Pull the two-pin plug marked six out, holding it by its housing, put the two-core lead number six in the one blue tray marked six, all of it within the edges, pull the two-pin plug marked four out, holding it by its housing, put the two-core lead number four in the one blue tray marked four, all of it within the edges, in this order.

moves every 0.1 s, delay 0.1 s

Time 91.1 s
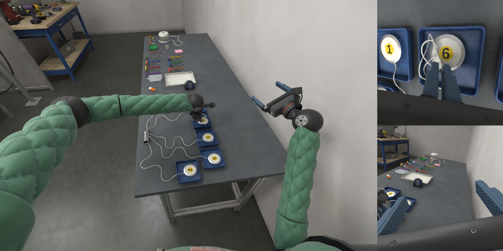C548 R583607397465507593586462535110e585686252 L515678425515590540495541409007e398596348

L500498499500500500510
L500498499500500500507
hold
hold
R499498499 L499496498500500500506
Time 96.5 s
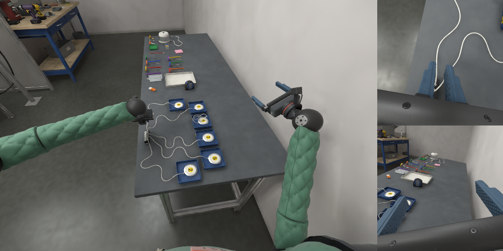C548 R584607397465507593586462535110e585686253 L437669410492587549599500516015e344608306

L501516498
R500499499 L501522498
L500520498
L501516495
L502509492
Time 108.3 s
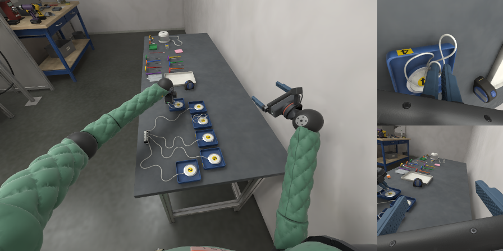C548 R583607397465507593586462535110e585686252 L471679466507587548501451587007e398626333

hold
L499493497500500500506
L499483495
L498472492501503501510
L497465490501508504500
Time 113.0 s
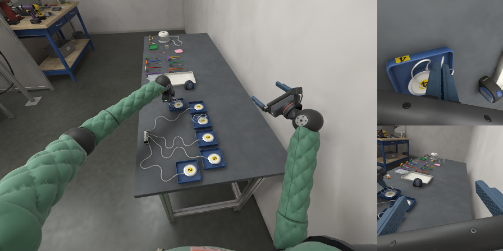C548 R583607397465507593586462535110e585686252 L468679467508590543506457590001e398623335

L500508499
L499504499
L499501499500500500512
hold
hold
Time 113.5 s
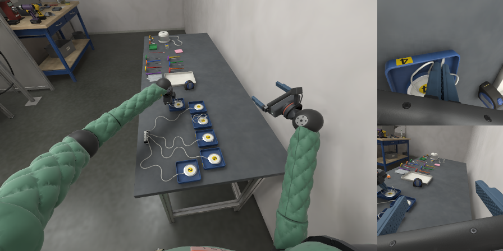C548 R583607397465507593586462535110e585686252 L469682467509590543503457590013e400624334

hold
L499497498500500500507
L499487496
L498476493501502501513
L497465491501507503500
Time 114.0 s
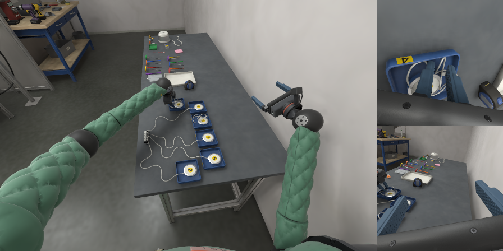C548 R583607397465507593586462535110e585686252 L469678466509590543504456590033e397623334

L496461488501513506538
L492457483502520509500
L488458477502525512540
L482463473502525513534e466476497
L480468472502523511500
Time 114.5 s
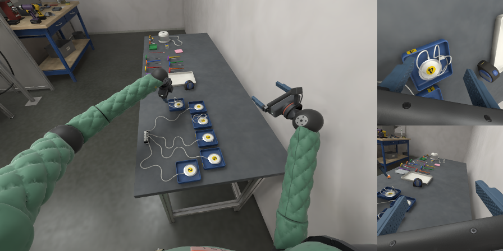C548 R583607397465507593586462535110e585686252 L465660458509590543537457582103e382614333

L485481480501515507500
hold
hold
L501499499499501500500
R500499499
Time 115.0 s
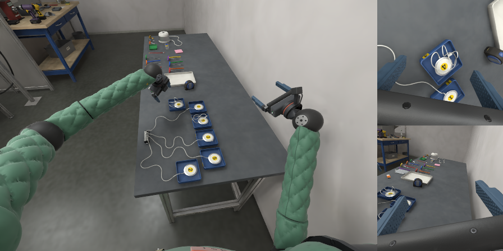C548 R583607397465507593586462535110e585686252 L461653452508590543554460574105e376610332

R500498498 L499498498500500500500
hold
hold
hold
hold
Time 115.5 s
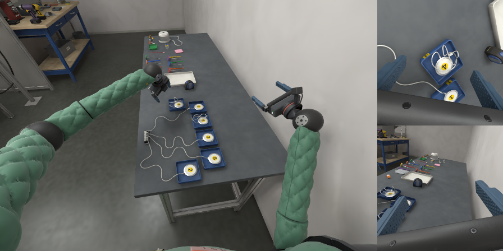C548 R583607397465507593586462535110e585686252 L461653452509590542555460574105e376610331

hold
hold
hold
hold
hold
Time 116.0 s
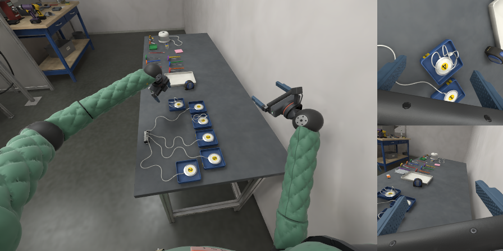C548 R583607397465507593586462535110e585686252 L461653452509590542555460574105e375610331

hold
hold
hold
hold
hold
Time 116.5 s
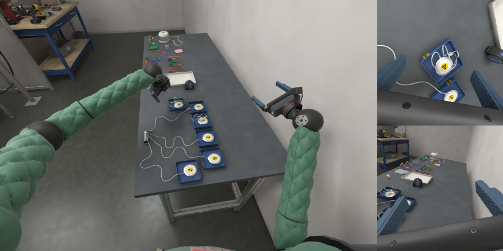C548 R583607397465507593586462535110e585686252 L461653452509590542555460574105e375610331

done
